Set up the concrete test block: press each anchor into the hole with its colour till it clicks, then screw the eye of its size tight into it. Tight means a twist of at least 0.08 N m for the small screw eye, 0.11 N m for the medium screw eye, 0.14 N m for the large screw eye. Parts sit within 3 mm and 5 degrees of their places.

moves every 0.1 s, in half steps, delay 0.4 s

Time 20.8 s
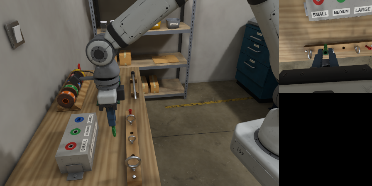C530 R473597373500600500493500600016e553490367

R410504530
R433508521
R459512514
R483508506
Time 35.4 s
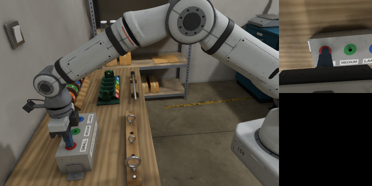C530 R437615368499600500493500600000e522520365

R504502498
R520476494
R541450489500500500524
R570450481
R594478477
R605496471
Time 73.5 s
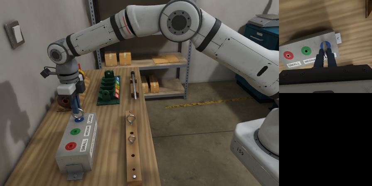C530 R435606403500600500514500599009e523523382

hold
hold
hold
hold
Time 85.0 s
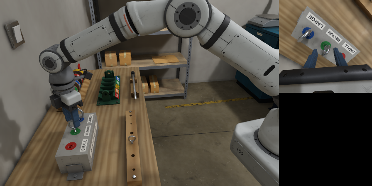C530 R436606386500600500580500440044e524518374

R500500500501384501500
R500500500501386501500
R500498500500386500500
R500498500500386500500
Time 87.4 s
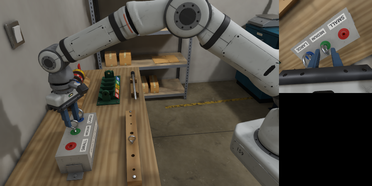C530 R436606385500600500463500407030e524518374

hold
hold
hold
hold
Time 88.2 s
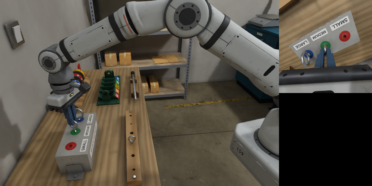C530 R436606385500600500467500406006e524518374

R500498500500614500500
R500498500500614500500
R500498500500614500500
R500500500500614500500
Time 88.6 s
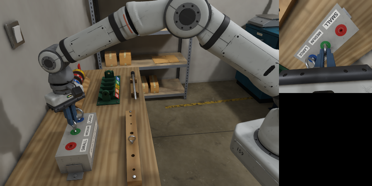C530 R436606385500600500430500428006e524518374

R500500500500616500500
R500498500500616500500
R500498500500614500500
R500500500500614500500
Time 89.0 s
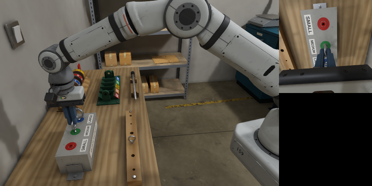C530 R436606385501600500400501503006e524518374

R500500500499614501500
R500498500499616501500
R500498500500616500500
R499500501500614500500
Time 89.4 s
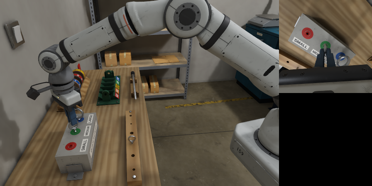C530 R436606385501600500435500576006e524518374

R499500501499614501500
R499498501499616501500
R499498501500616500500
R499500501500614500500
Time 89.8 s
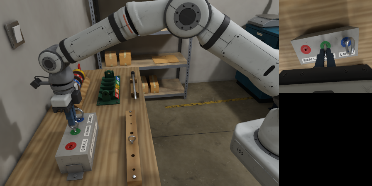C530 R436606385501600500514500599006e524518374

R499500501500614500500
R499498501500616500500
R499500501500616500500
R500500500499614501500
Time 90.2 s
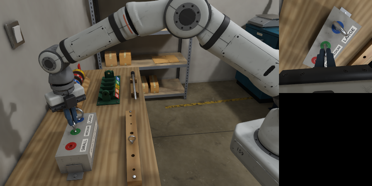C530 R436606385500600500583500556006e524518374

R500498500499614501500
R500500500500614500500
R500500500500616500500
R500500500499616501500
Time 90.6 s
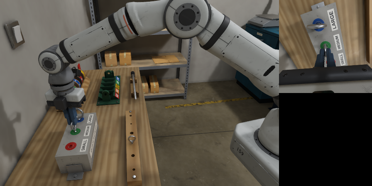C530 R436606385500600500597500476006e524518374

R500498500499608501500
R500498500500568500500
R500498500500526500500
hold
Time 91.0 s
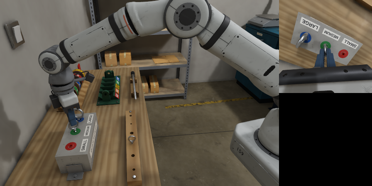C530 R436606385500600500556500417006e524518374

hold
hold
hold
hold
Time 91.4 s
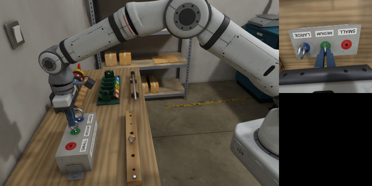C530 R436606385500600500508500400006e524518374

R500496500
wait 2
R501496501499496501538
R501496501499492501500
R500496500500488500500
R500500500500480500500
R500502500500454500500
R501500501500426500500
R500500500501404501500
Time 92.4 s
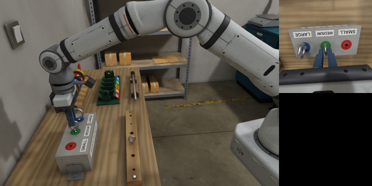C530 R436606386500600500511500401015e524518374

R500500500501392501500
R501500499500386500500
R500498500500386500500
R500500500500386500500
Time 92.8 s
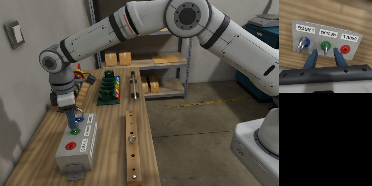C530 R436606386500600500542500409044e524518374

R500500500500386500500
R501500501501384501500
R501500501501384501500
R501498499500386500500
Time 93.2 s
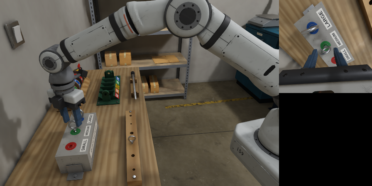C530 R436606385500600500591500458044e524518374

R500498500500386500500
R500500500500386500500
R500500500501386501500
R500500500501384501500
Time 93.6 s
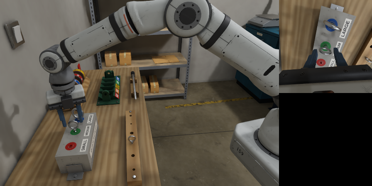C530 R436606386500600500587500549044e524518374

R500500500500384500500
R501500501501386499500
R501500501501386501500
R501498499501386501500
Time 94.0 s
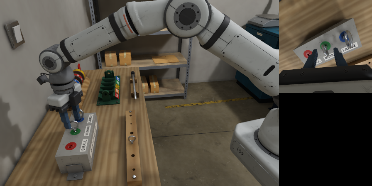C530 R436606386500600499533501595044e524518374

R501498499500386500500
R500500500500384500500
R500500500500384500500
R500498500501386501500
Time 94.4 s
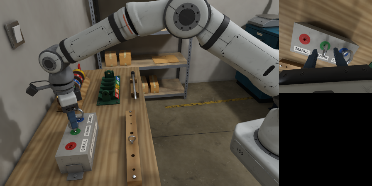C530 R436606386500600500451500587044e524518374

R500498500501386501500
R500500500500386500500
R500500500500386500486
R500500500500386500500
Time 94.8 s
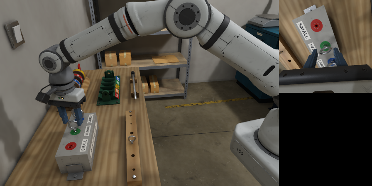C530 R436606386500600500401500512044e524518374

R501498501501392501500
R501500501500430500500
R500500500500474500500
hold
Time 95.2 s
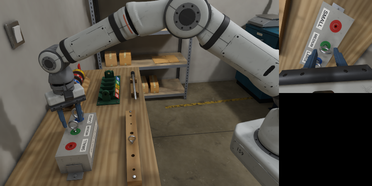C530 R436606386500600500418500443044e524518374

R501498499500500500470
hold
hold
hold
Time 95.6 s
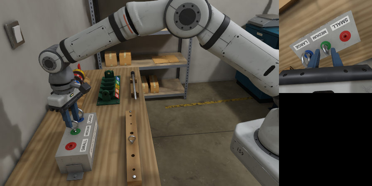C530 R436606386500600500467500406030e524518374

hold
hold
R499500501500508500500
R499500501500546500500
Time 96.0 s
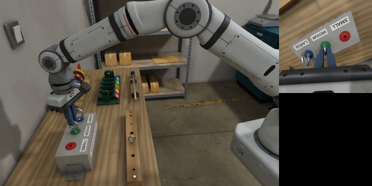C530 R436606385500600500467500406008e524518374

R499500501500590500500
R500500500500612500500
R500500500500616500500
R500500500500614500500
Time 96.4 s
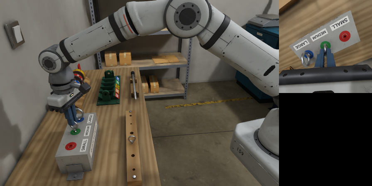C530 R436606385500600500465500406006e524518374

R500500500500614500500
R500500500500614500500
R500500500500616500500
R500500500500616500500
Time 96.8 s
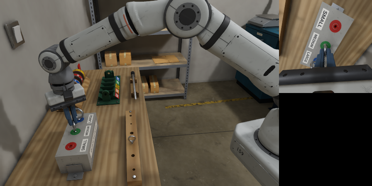C530 R436606385500600500412500453006e524518374

R500500500500614500500
R500500500500614500500
R500500500499616501500
R500500500499616501500
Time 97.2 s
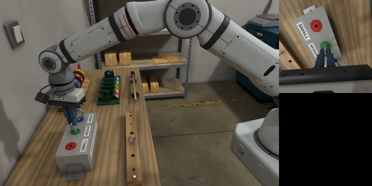C530 R436606385500600500406500534006e524518374

R500500500497614500500
R500500500499614499500
R500500500500614500500
R500500500500616500500
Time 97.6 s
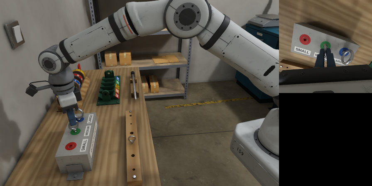C530 R436606385500600500462500593006e524518374

R500500500499616501500
R500500500499614501500
R500500500500614500500
R500500500499616499500
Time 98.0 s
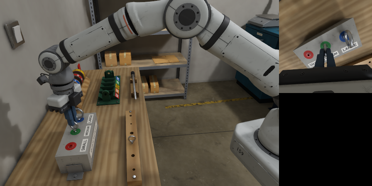C530 R436606385500600500543500590006e524518374

R500500500499616499500
R500500500500614500500
R500500500500614500500
R500500500499614501500
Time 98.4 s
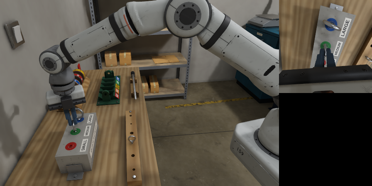C530 R436606385500600500592500538006e524518374

R500500500499616501500
R500500500500616500500
R500500500500608500500
R500500500500568500500
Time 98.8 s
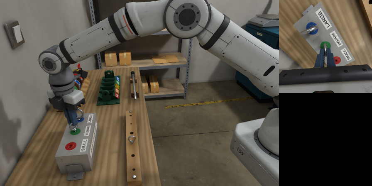C530 R436607385500600500590500457006e524518374

hold
R499500501500504500500
hold
hold
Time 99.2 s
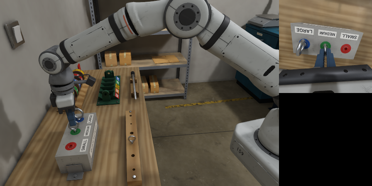C530 R436607385500600500519500402006e524518374

R500500500499496501538
R500500500499492501500
R500500500501488501500
R500500500501478501500
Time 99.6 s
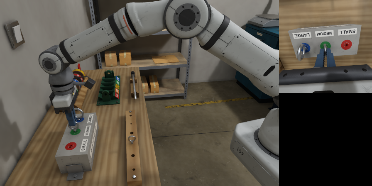C530 R436607385501600500508500400006e524519374

R500500500500454500500
R500500503500426500500
R500500500500404500500
R501498499500392500500
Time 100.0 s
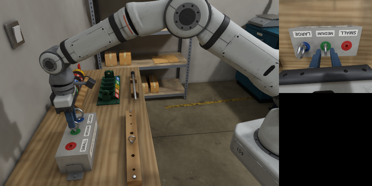C530 R436607386500600500513500401024e524518374

R500498500500386500500
R500500500500386500500
R500500500500386500500
R500500500501386501500
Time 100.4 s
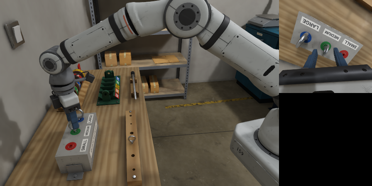C530 R436607385500600500566500425044e524518374

R501500501501384501500
R503498500500384500500
R500498500500386500500
R500500500500386500500
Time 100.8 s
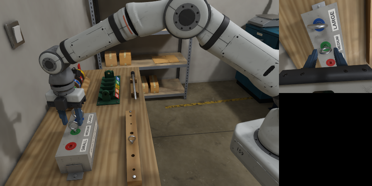C530 R436607385500600500600500499044e524519374

R500500500500386500500
R500500500500386500500
R500500500501386501500
R500500500501384501500
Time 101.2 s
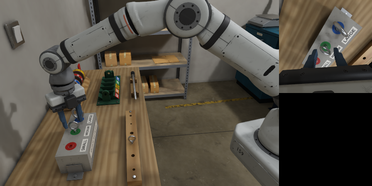C530 R436607386500600500568500573044e524518374

R500498500500384500500
R500498500500386500500
R501500501501386501500
R503500500501386501500
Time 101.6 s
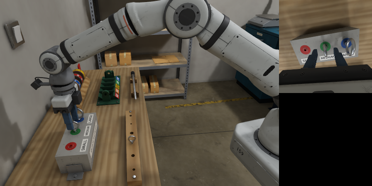C530 R436607386500600500491500600044e524518374

R501498499500384500500
R500498500500384500500
R499500501501386501500
R500500500501386501500
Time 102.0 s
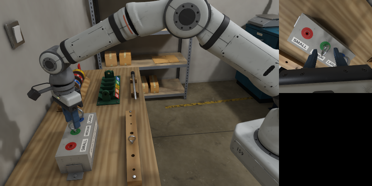C530 R436607386500600500420500560044e524518374

R500500500501386501500
R500500500500386500486
R500498500500386500500
R500500500500392500500
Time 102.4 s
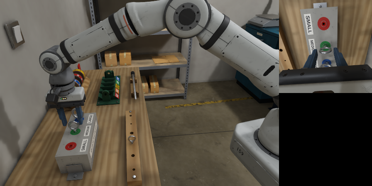C530 R436607386500600500402500481044e524518374

R500500500501430501500
hold
R501498499500496500500
R501498501500500500470
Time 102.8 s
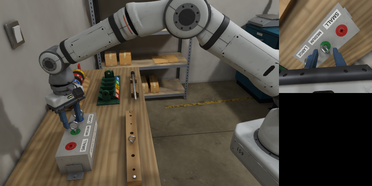C530 R436607386500600500440500420040e524518374

R500500500
hold
hold
hold
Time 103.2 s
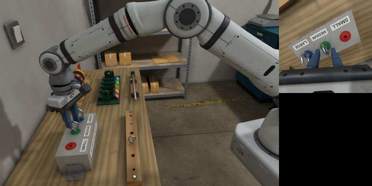C530 R436607385500600500467500406025e524518374

hold
R501500501500508500500
R501500501500548500500
R501500501499590499500
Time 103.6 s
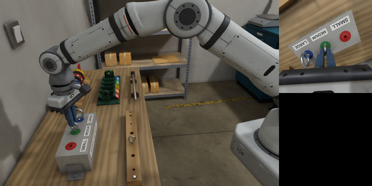C530 R436607385500600500467500406006e524518374

R500500500499610499500
R500500500499614499500
R500500500500614500500
R500500500500614500500
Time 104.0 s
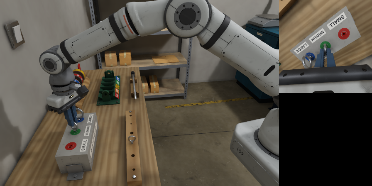C530 R436607386500600500446500416006e524518374

R500500500499614499500
R500500500499616499500
R500500500500616500500
R500500500499614501500
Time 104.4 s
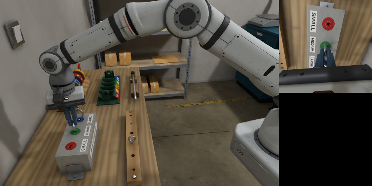C530 R436607386500600501402500482006e524518374

R500500500499614501500
R500500500500616500500
R500500500499616499500
R500500500499614501500
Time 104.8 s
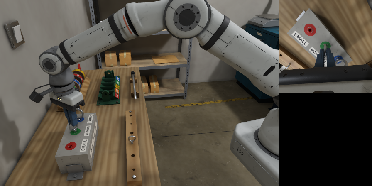C530 R436607386500600501421500561006e524519374

R500500500499614501500
R499500501500614500500
R499500501500616500500
R499500501500616500500
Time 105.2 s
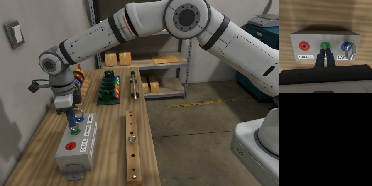C530 R436607385501600500493500600006e524519374

R499500501499614501500
R499500501499614501500
R499500501500614500500
R499500501500616500500
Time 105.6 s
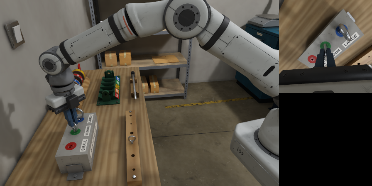C530 R436607385501600500569500572006e524519374

R500500503500616500500
R500500503500614500500
R501500501500614500500
R501500501500616500500
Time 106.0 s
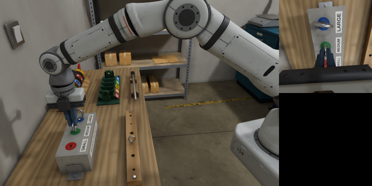C530 R436607385500600500600500508006e524519374

R501500501500616500500
R501500501500606500500
R501500501500568500500
hold
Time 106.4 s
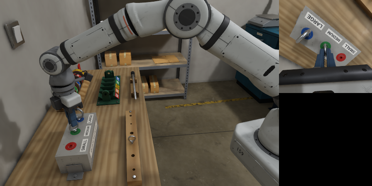C530 R436607385500600500565500424006e524518374

R500500500500504500500
hold
R500500500500500500538
R501500501500496500500
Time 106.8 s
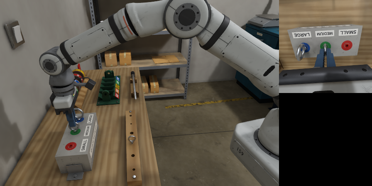C530 R436608385500600500509500400006e524518374

R501500501500492500500
R500498500499488501500
R499498499499480501500
R500498500500454500500
R500500500500426500500
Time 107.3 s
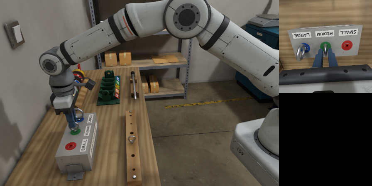C530 R436608386500600501509501400013e524519374

R500500500500404500500
R500500500500392500500
R500500500501386501500
R500500500501386501500
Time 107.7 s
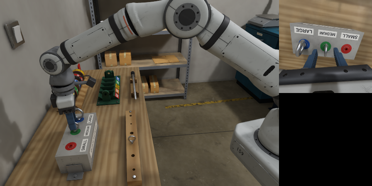C530 R436607386500600500535500406044e524518374

R503498500500386500500
R501498501500386500500
R500500500500384500500
R500500500500384500500
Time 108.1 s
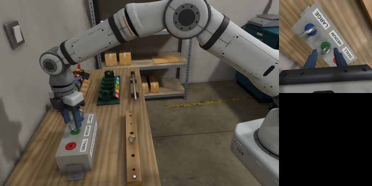C530 R436608386500600500591500458044e524519374

R500500500500386500500
R500500500501386501500
R500500500501386501500
R501498499500386500500
